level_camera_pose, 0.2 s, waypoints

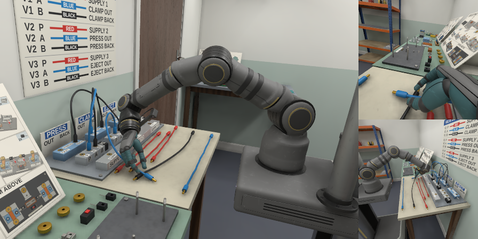R -85 372 670, 53 79 -31, -46 -4 -89, 10, tips 12 24 104, 13 55 105, 5 36 62. Base. Camera 402, 2 31 95, 100 -7 0
R479593417553579469454496411010t500500500i500500500m500500500 B500500500

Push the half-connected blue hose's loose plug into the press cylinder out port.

R481596416550582472455497411005t500504500i500496500
